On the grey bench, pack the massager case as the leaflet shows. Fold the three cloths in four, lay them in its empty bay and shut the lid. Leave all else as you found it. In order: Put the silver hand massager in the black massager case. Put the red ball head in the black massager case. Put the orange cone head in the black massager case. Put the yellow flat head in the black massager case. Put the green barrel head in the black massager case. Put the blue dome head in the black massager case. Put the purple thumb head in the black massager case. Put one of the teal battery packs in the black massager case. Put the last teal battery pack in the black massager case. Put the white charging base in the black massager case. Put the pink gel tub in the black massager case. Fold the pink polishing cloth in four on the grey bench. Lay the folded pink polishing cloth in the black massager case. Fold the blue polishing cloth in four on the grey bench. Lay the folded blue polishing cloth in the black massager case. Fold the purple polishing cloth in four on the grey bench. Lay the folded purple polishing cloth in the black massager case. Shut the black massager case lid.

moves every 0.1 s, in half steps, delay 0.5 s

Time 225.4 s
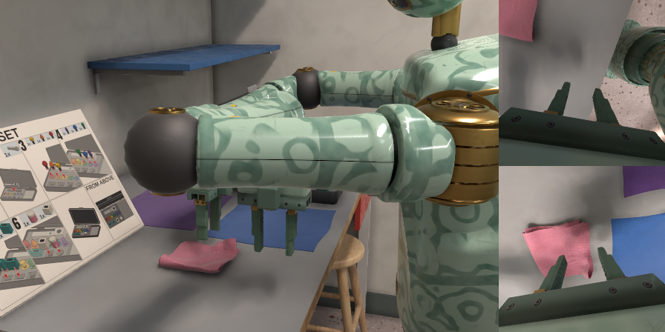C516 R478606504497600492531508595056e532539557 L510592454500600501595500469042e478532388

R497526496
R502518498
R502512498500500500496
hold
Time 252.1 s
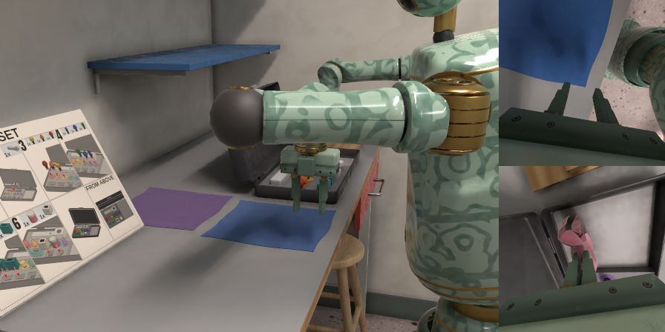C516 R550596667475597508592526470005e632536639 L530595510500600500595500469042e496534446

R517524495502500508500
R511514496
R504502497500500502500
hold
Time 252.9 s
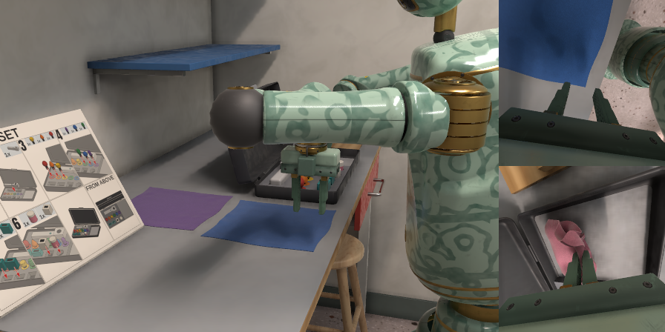C516 R556606665467594510589534471005e640536636 L530595510500600500595500469042e496534446

R523508493501500506500
R521512494
R519512494501500504500
R513508495
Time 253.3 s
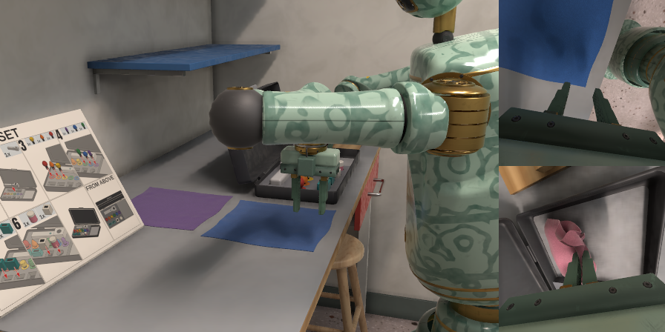C516 R558606665466593512589536471005e643537635 L530596510501600500595499469042e496535446

hold
hold
hold
R504500499496500493510
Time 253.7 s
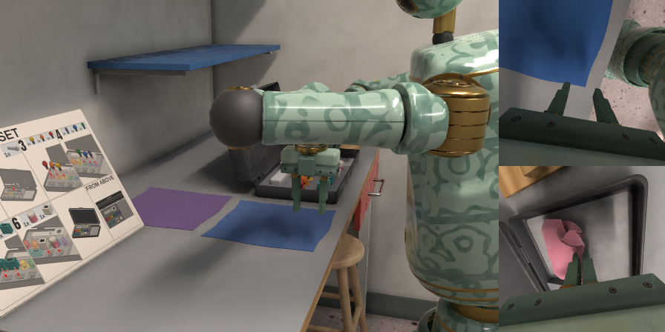C516 R562609664463592512587539471005e648537633 L530596510500600500595500469042e496534446

R510502498495500485522
R513504495493500477500
R515500495492500471503
R519498492490500471500
R523496491491500473497
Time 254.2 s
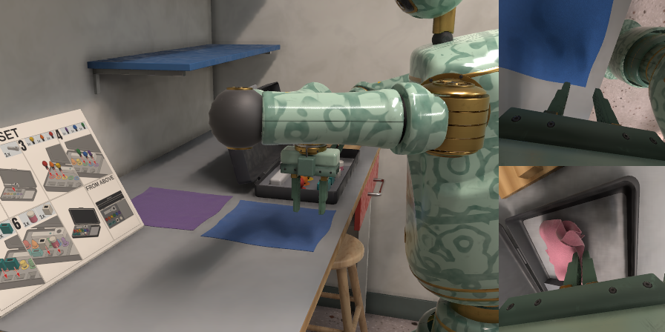C516 R563609663463592512588539471005e648537633 L530595510500600500595500469042e496534446

R527496493493500477500
R525496493494500481497
R515486495495500487490
R505472497496500491500
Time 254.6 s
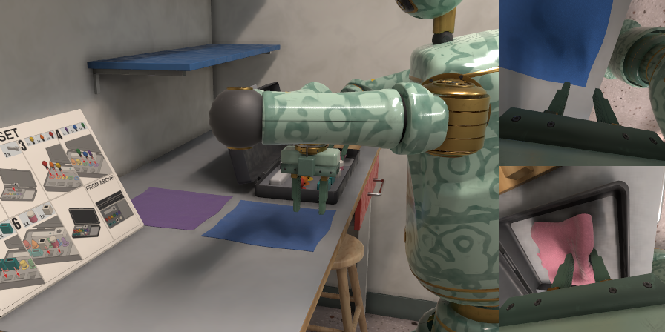C516 R566610662481598507593520470030e642536636 L530595510500600500595500469042e496534446

R496456501499500494510
R488448502
R490464502
hold
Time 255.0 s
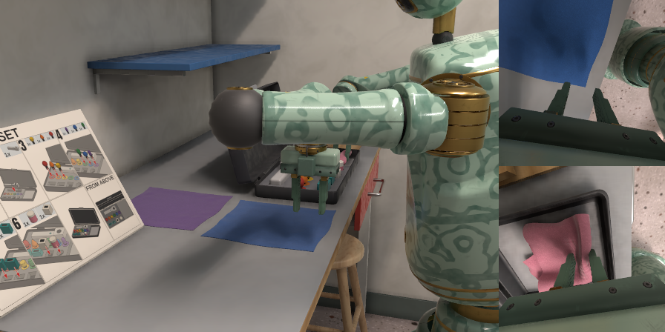C516 R571609661497600501595504469017e639536637 L530595510500600500595500469042e496534446

hold
hold
hold
hold
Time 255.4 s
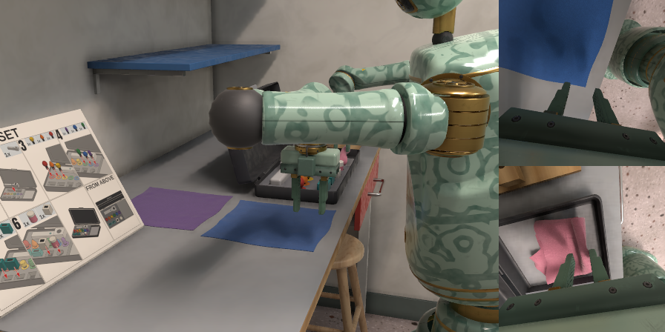C516 R570600661500600500595500469027e638536637 L530595510500600500595500469042e496534446

hold
R498506513500500500508
R495514524500500500516
R493520526
R492522522500500500504
R496524519
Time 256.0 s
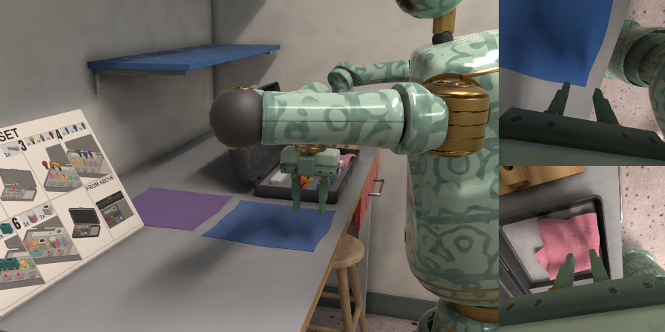C516 R570599661500600500595500469027e638536637 L530595510500600500595500469042e496534446

R497526515
R498528511
R497528507
R494518501
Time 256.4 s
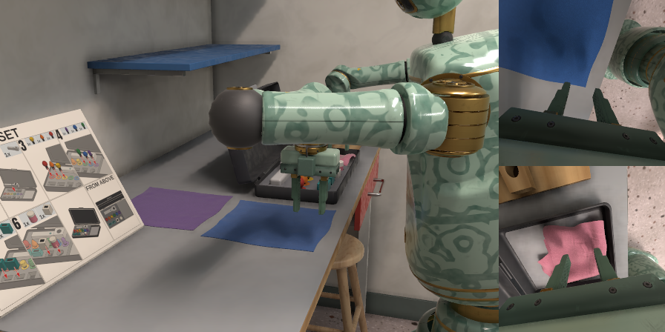C516 R568603666500600500595500469047e634536638 L530596510500600500595500469042e496534446

R489504496
R486498493
R484498491
R484500491
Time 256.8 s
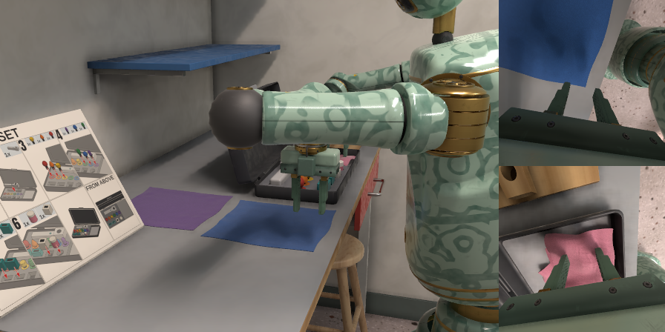C516 R567610669500600500595500469047e631537639 L530595510500600500595500469042e496534446

R486500493
R493498495
hold
hold
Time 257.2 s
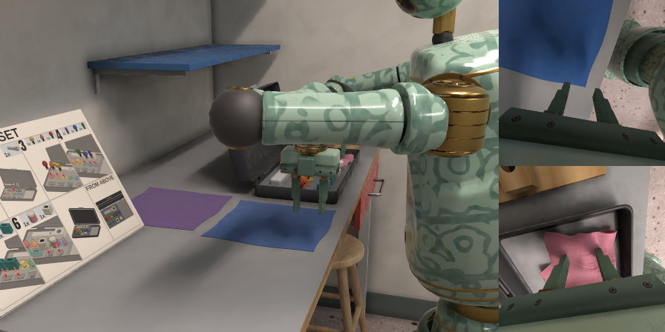C516 R564610668500600500595500469047e629538640 L530595510500600500595500469042e496534446

hold
hold
R493500495
R486502493
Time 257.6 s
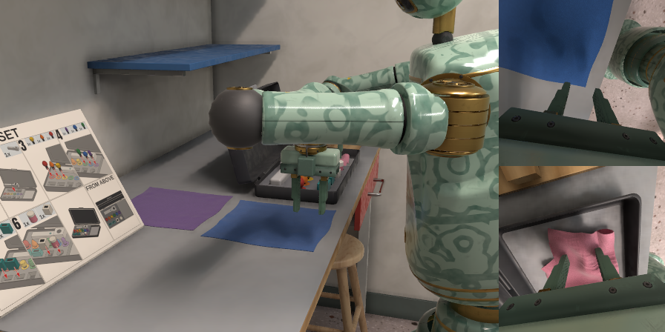C516 R562610667500600500595500469047e628538640 L530595510500600500595500469042e496534446

R482502491
R482500493
R484500493
R484498493
R491488496
R497474496500500500497
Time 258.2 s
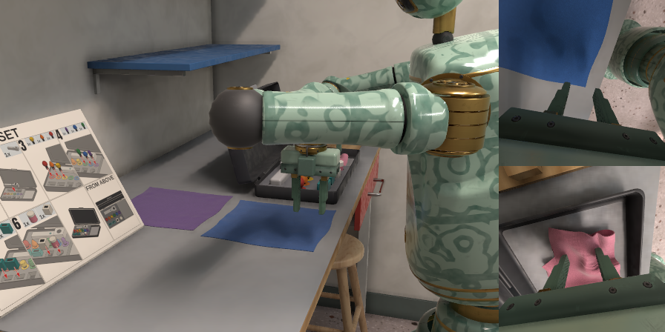C516 R560611666500600500595500469047e626538640 L530595510500600500595500469042e496534446

R501456496
R501446494
R501464494
hold
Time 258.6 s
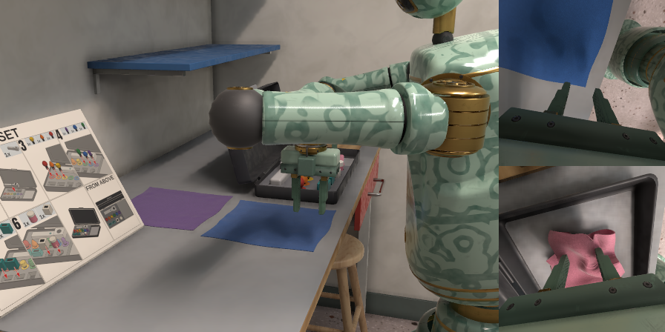C516 R557610664500600500595500469047e623539640 L530595510500600500595500469042e496535446

hold
hold
R502498498500500500503
hold
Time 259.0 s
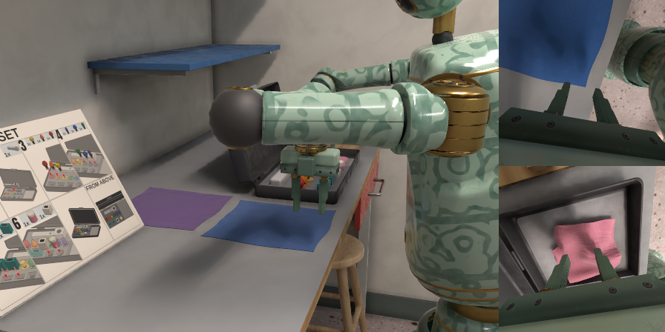C516 R557601663500600500595500469044e625537640 L530595510500600500595500469042e496534446

hold
hold
R509508516500500500497
R517518533500500500495
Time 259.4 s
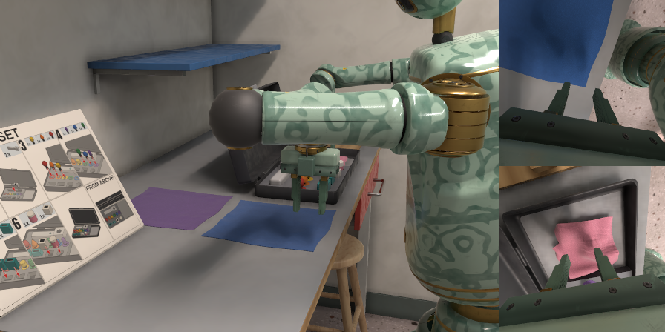C516 R557601663500600500595500469044e625537640 L530596510500600500595500469042e496534446

R517526533
R513528526
R510534518
R504536511
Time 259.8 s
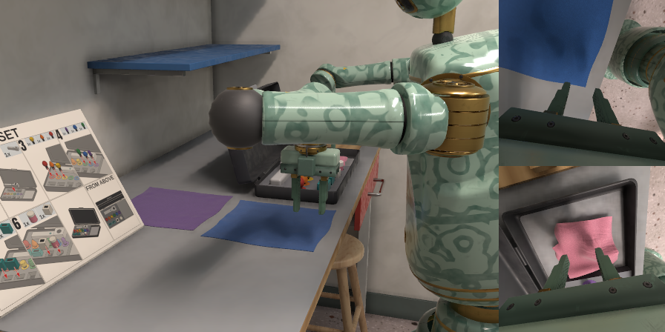C516 R558601665500600500595500469046e625537640 L530595510500600500595500469042e496534446

R495524503500500502497
R487506496
R482498491
R482498489
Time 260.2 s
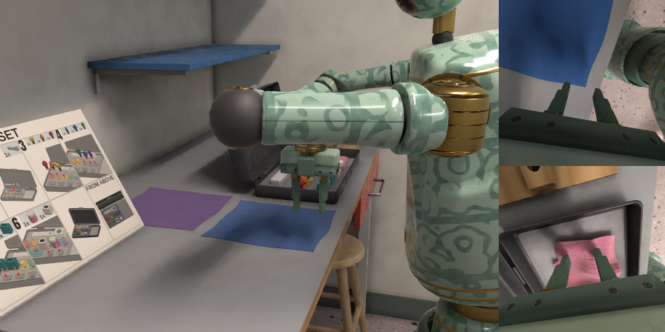C516 R560608671500600500595500469042e625538640 L530595510500600500595500469042e496534446

R482500491
R482500491
R482500491
R482498491
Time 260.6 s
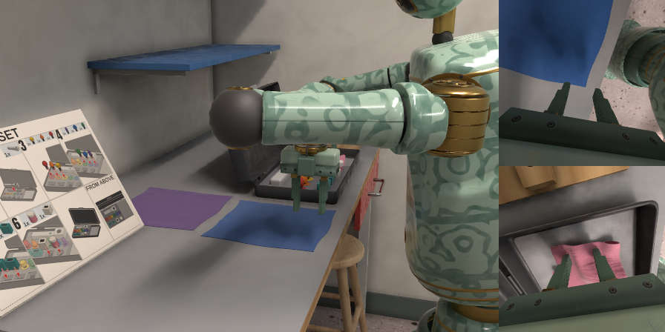C516 R558611670500600500595500469039e622539641 L530595510500600500595500469042e496534446

R489488494
R497474496
R505450487
R507436476
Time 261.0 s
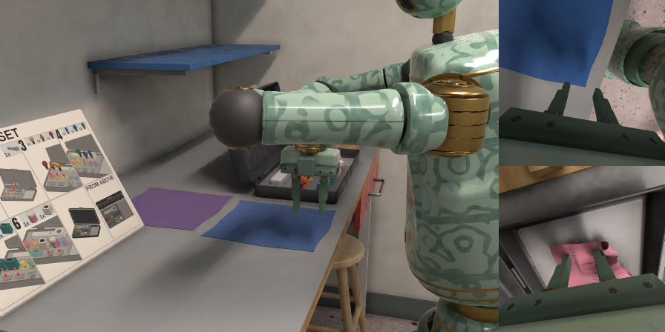C516 R554611669500600500595500469039e619540641 L530595510500600500595500469042e496534446

R506458480
R503486493
hold
hold
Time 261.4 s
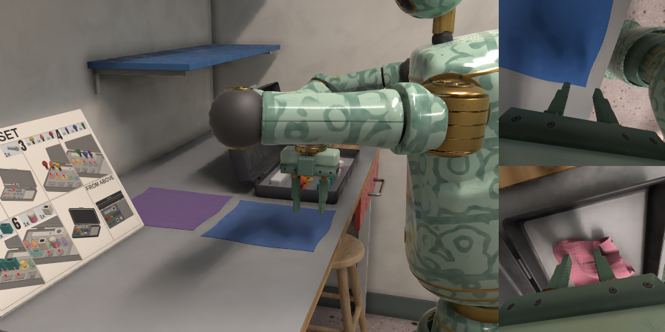C516 R553605667500600500595500469039e620539641 L530596510501600500595500469042e496534446

R501462475
R502430451
R503438434
R502466426
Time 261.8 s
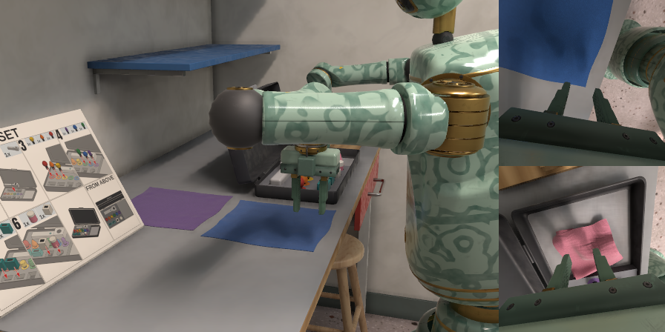C516 R554600664500600500595500469039e622538641 L530596510501600500595500469042e496535446

R496482419
R497488411
R495490403
R494492399
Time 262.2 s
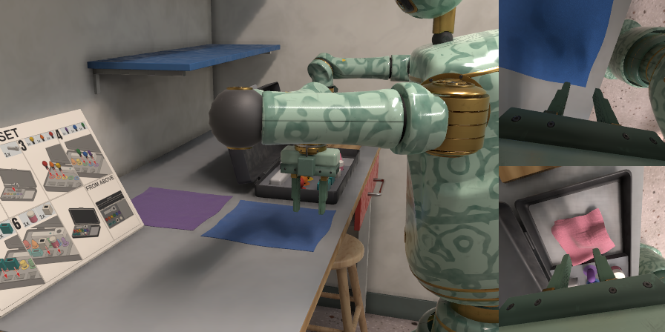C516 R554590655499600500595501469039e625536640 L530595510500600500595500469042e496534446

R494494397
R494496397
R494498399e458494504
R493500402
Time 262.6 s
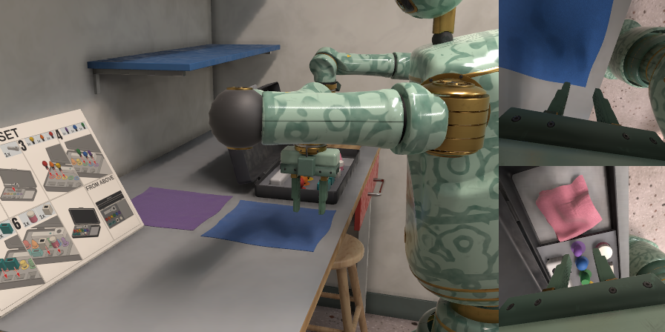C516 R553587636500600501595501469039e625536640 L530595510500600500595500469042e496534446

R493500402
R494504399
R495506401
R495508401 L500502500
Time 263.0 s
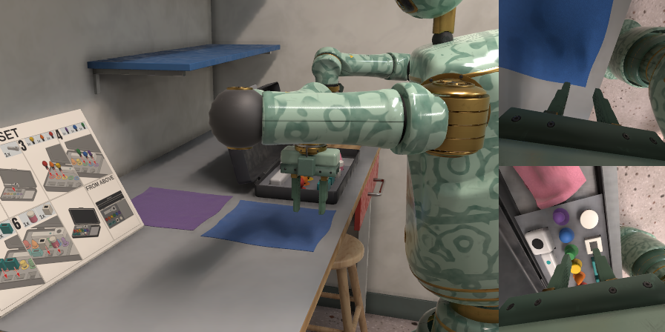C516 R551586615500600501595500469039e619536641 L530595510500600500595500469042e496534446

R493510402 L502510500
R493512405 L502522500
R492516410 L502526500
R493524412 L502526500
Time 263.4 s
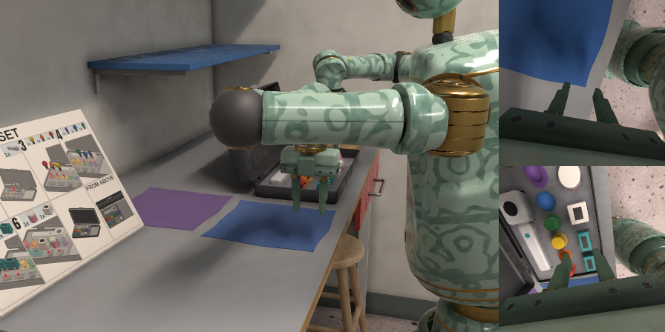C516 R550587594500600501595500469039e604536641 L530595510500600500595500469042e496534446

R493540416 L502526500
R493556424 L502526500500500502497
R495572444 L502526500
R499578464 L502524500
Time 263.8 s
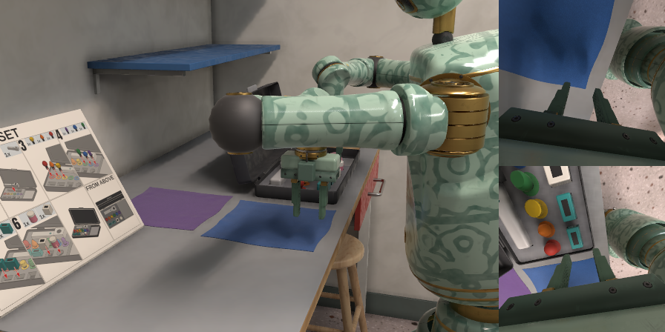C516 R548589573500600501595500469039e583540636 L530600510500600500595500469042e496538446

R501550484 L502516500
R501516496
R500500500
hold
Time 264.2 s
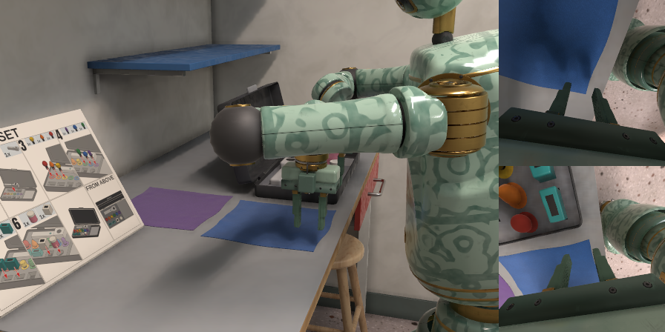C516 R547601557500600501595500469039e567548626 L530606510500600500595500469039e496542447

R500502500 L500500500
R498512498 L500512500
R495524495 L500524498
R497526496 L500526498
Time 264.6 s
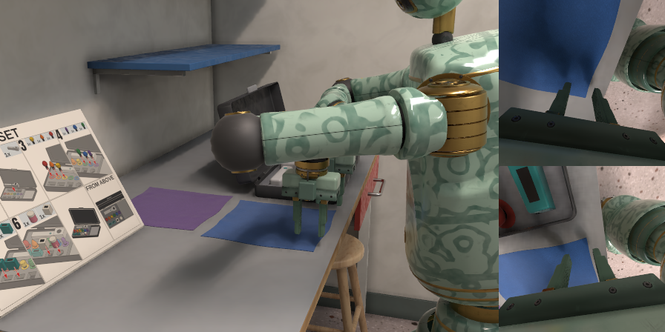C516 R547608555500600500595500469039e567553625 L531608510500600500595500469039e497544447

R500520498 L500520500
R500514500 L502514500
R500508500500500500496 L502508500500500500496
R498502500 L498502500
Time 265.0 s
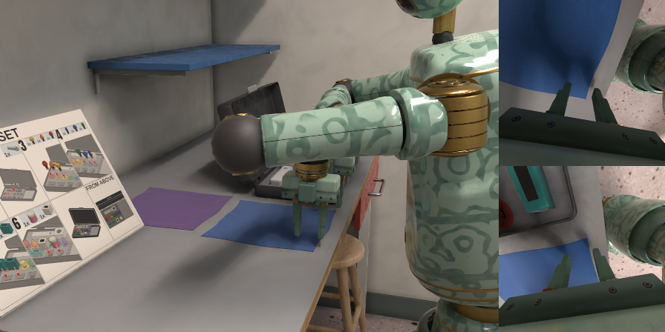C516 R546611555500600500595500469039e566554624 L530610510500600500595500469039e497546446

R498502502500500500494 L498502500500500500496
R496502503 L496502501
R496502501500500500495 L496502501500500498494
R496502503 L494502501
